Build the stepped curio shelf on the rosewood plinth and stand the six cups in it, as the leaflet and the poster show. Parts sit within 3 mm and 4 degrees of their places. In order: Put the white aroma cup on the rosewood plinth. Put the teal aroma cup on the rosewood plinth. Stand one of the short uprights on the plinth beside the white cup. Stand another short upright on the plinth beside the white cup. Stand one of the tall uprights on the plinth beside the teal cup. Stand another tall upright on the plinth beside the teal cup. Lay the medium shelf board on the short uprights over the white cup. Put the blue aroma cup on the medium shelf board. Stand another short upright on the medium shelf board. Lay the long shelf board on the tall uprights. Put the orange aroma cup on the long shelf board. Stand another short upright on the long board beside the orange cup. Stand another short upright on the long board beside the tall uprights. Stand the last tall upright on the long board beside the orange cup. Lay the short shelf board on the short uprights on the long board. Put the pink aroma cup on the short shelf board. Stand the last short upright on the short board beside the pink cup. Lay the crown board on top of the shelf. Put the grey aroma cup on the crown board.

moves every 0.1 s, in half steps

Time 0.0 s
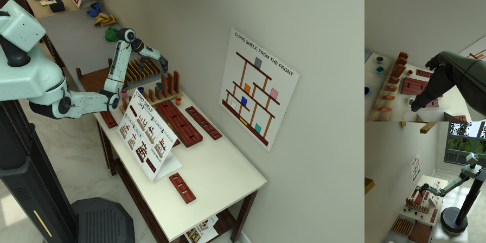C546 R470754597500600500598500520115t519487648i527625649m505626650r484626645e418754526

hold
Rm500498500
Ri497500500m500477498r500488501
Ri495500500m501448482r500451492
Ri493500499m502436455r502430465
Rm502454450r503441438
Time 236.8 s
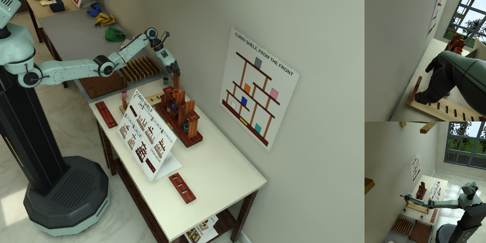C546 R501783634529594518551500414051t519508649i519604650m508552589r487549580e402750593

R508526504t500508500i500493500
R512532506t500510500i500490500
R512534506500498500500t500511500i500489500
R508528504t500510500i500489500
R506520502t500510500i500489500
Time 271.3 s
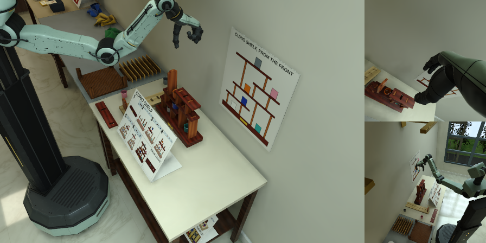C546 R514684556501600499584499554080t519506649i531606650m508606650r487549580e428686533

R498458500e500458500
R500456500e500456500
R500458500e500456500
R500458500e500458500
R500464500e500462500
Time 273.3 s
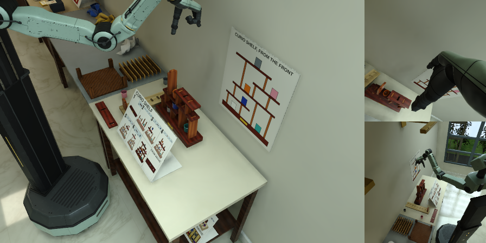C546 R514667556501600499584499554081t519487647i520623649m508552592r487549580e428669533

Rm500500496
R496502502t500507502i500498501
R486518509498502500500t500510501i500494501
R473540521t500512501i500491501
R459562530500502502500t500511500i500490500
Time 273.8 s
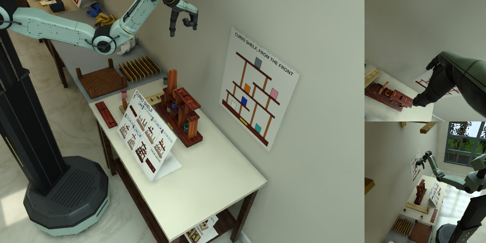C546 R510673559501600498585500553065t519499649i520614650m508552590r487549580e426674535

R449576538500504502500t500511500i500491500
R444582540500504502500t500511500i500490500
R444584540500504502500t500505500i500490500
R444584540500504500500t500504500i500496500
R442584540500504500500t500503500i500497500
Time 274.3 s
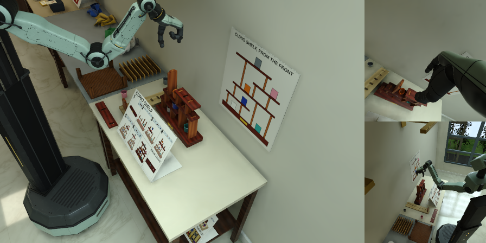C546 R494696570502600499587499549047t519510649i520602650m508552590r487549580e413699542

R442582540500504502500t500503500i500497500
R444582540i500498500
R444584540500502502500t501514499i501486499m500500497r500500498
R445584538500504502500t500501500i500499500m500501500r500499500
R445584538500504502500m500500501r500500501
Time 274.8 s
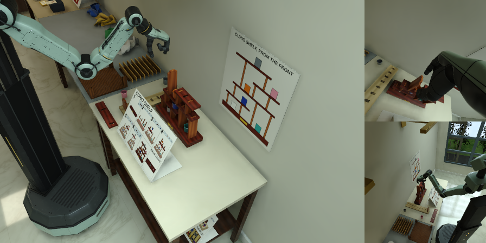C546 R479719581501600499589500546036t520518649i520594650m508553589r487548579e395718546

R442584540500504500500r500500501
R442584540500504500500t500498500
R442584540500504500500
R444582540502504500500
R445582538502504500500
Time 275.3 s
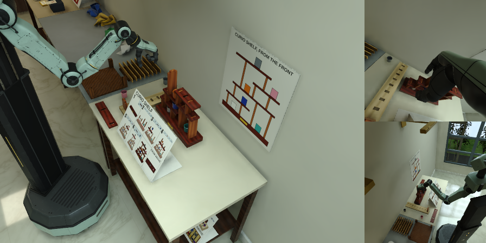C546 R463743592501600499591500542042t520514649i520598650m508552590r487548580e373731547

R445584538500504502500
R444584540
R444584540500504500500
R442584540
R442582540502504500500
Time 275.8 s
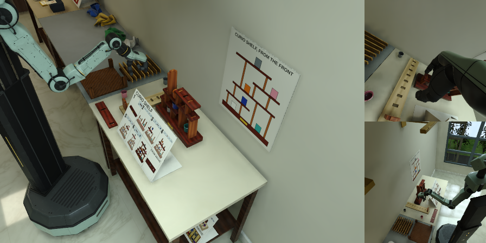C546 R447766604500600499592501539042t520514649i520598650m508552590r487548580e355739545

R445582538502504500500
R445584538502504500500
R444584540502504500500
R444582540500504500500
R443584538500504500500
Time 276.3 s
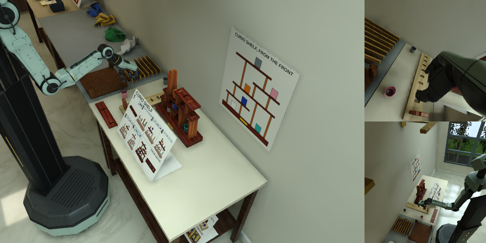C546 R432789615500600499594501535042t520514649i520598650m508552590r487548580e344741542

R445584538
R449586536502502500500
R455580532502504500500
R461574527
R473556517
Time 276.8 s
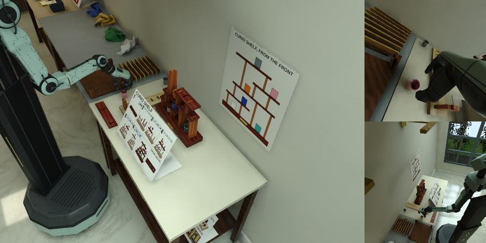C546 R419812623500600499594501533042t520514649i520598650m508552590r487548580e340742542

R486538509
R496518504
hold
R500500500
R500500500500502500500
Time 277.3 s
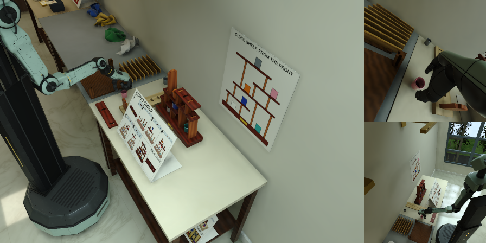C546 R418815624500600500595501533042t519514649i520598650m508552590r487548580e340742543

hold
hold
hold
R500522500t500504500i500497500
R500542500t500508500i500493500
R500544500t500510500i500490500
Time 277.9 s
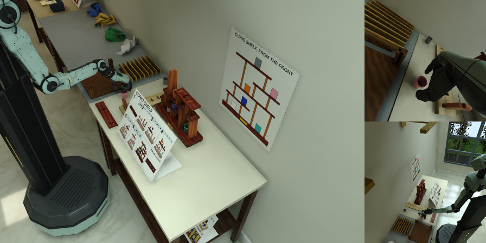C546 R418820624500600499595501532037t519517649i520595650m508552590r487548580e341741544

R500534500t500511500i500490500
R500520498t500510500i500489500
Rt500510500i501489500
Rt500510500i500493500
Rt500500499i500496499
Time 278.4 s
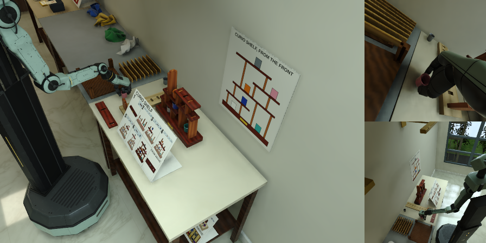C546 R418825624500600499595501532018t519530649i520583651m508552590r487548580e342741545

Rt501504498i501491497m500500497r500500498
Rt501509497i502486496m500499496r500500496
Rt502513497
Rt501514497m500500496r500500496
Rm500500496r500500497
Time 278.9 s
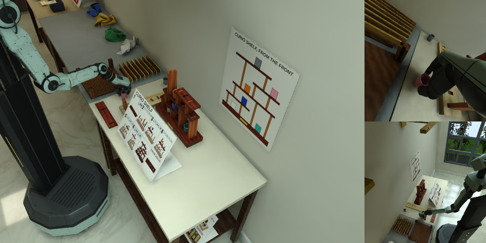C546 R418825624500600499595501532018t519529648i520580650m508551585r487548575e342741545

Rm500500496r500500497
R500496500m500500496r500501497
R500474500
R500448500m500500496r500501497
R500422500
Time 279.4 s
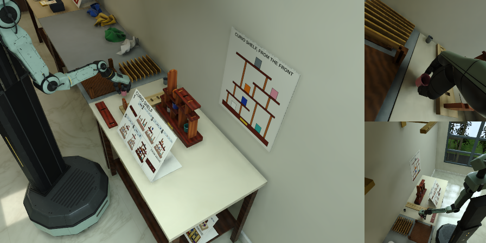C546 R419819624500600500595500532018t519529648i520580650m508552579r487550571e341741544

R500406498m500501497r500501497
R504398496
R510398488
R519400477500498500500m500502499r500501499
R525406467
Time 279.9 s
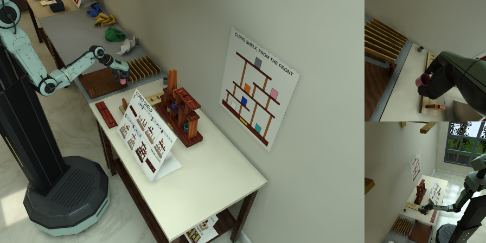C546 R421791621501600500595499533019t519529648i520580650m508553576r487551568e339742541

R534416453
R544424442
R552438434498498502500
R557452426
R561464420498498500500
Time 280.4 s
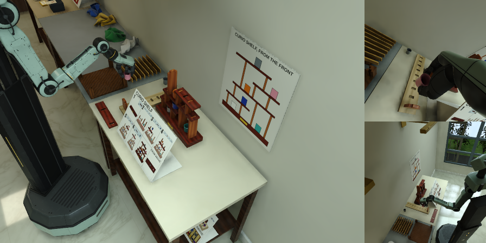C546 R433772605500600500594500534019t519529648i520580650m508554575r487551567e342742539

R561472420
R561474420500498500500
R563476420
R567476422498498498500
R571478425498498498500
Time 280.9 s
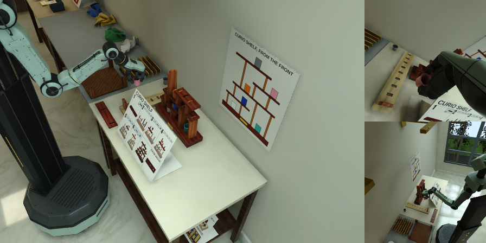C546 R450765583500600500593500536019t519529648i520580650m508554575r487551567e350741537

R573476429
R575476433500498500500
R580476435
R582476439498498500500
R584476445
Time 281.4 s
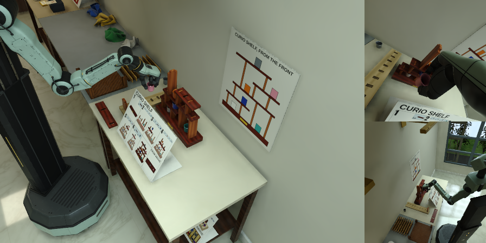C546 R472759564499600500592501538019t519529648i520580650m508554575r487551567e368735535

R588476447500498498500
R590476451500498498500
R590476455
R592476457500498498500
R592478457t502513498
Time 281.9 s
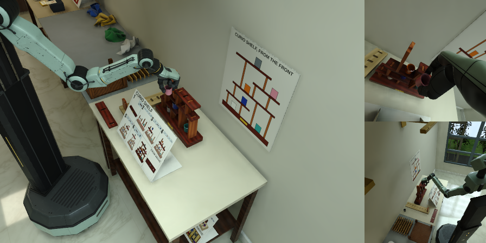C546 R497753551499600500591501540019t519529648i520580650m508554575r487551567e390723531

R592480457498498498500
R590482459
R579488465
R569494469500498496500
R553504478
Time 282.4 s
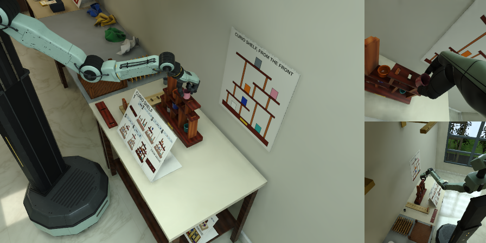C546 R520749540499600500591501542019t520529649i520581650m508554575r487551567e410704526

R537512485
R518514493
hold
hold
hold
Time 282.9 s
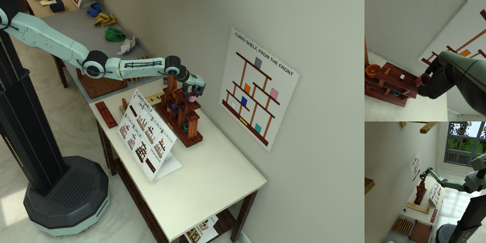C546 R525751537500600500591500542019t520529649i520581650m508554575r487551567e414699525

hold
hold
R502510500502500502500
R502516500
R502516500502500502500
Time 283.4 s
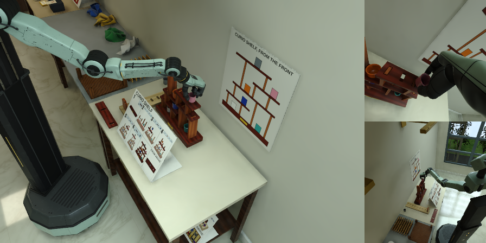C546 R525753538499600500591500542019t520529649i520581650m508554575r487551567e414698525

R500512500
R500506498
hold
hold
hold
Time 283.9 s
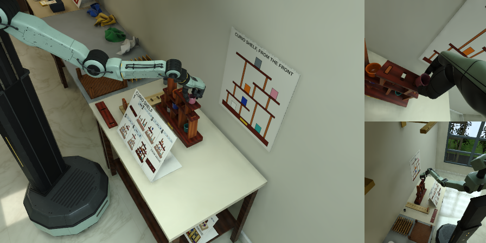C546 R525755537499600501591501542019t520529649i520581650m508554575r487551567e415697524

hold
Rt501507499i501494499
Rt499500500i500499500
Rt500499500i500501500
hold
Rt500499500i500501500
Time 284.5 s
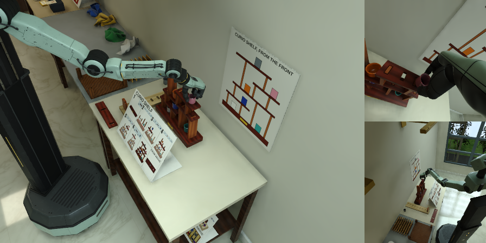C546 R525755538499600501591501542022t520527649i520583650m508554575r487551567e415697524

hold
Rt500495500i499505500m500500501r500500501
Rt500493500i500509500m500499506r500498506
Rt500490500i500511500m500499507
Rt500490500i500511500m500500507r500499506
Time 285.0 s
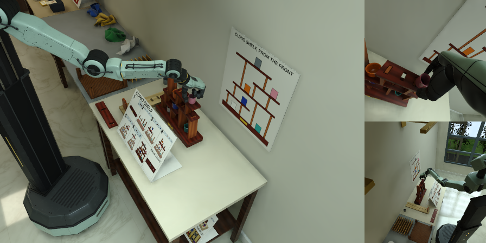C546 R525755537499600501591501542035t520519649i520593650m508553582r487549573e415697524

Rt500489500i500511500m500500507r500499506
Rt500491500i500510500m500499506r500499506
Rm500499505
hold
hold
hold
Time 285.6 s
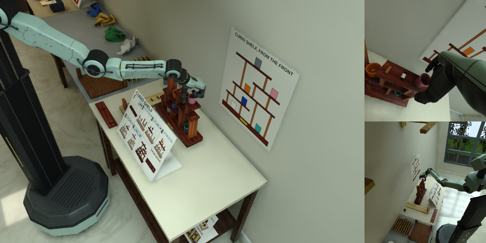C546 R525755537499600501591501542051t520508649i520604650m508553589r487548579e415697524

R500486500
R500464500
R496450502500502500500
R490452506500504500500
R477462513500508500500
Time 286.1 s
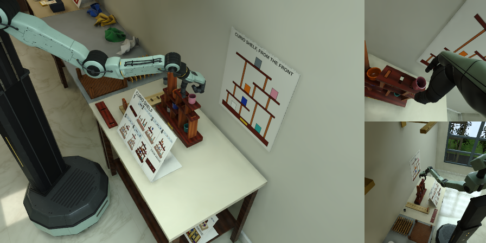C546 R524746538499600501591500541051t520508649i520605650m508553589r487548579e414699525

R461476521500516502500
R449482524500522502500
R441488530500524500500
R433494536500528502500
R424498539500532502500
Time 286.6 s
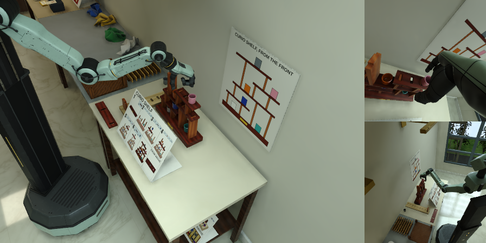C546 R510741545500600501598500521051t520508649i520605650m508553589r487548579e401714531

R416500543498534502500
R410502547498536502500
R408504547500538502500
R408510547500538504500
R408516547498538504500
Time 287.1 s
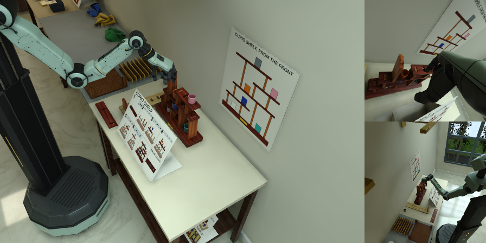C546 R486741558501600502599500486051t520508649i520605650m508553589r487548579e383728541

R410522547498538504500
R410530549498538502500
R408536549498538502500
R408544547500538504500
R410548545500538504500
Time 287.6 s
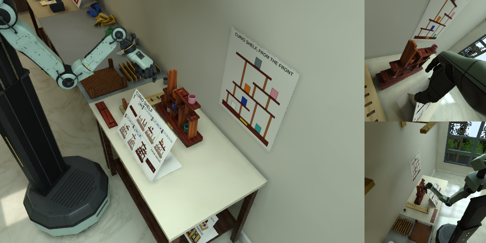C546 R461749571501600501587500451051t520508649i520605650m508553589r487548579e365735547

R412552545498538502500
R414556545498536502500
R416562545500534502500
R420566543500534502500
R429578535500530504500
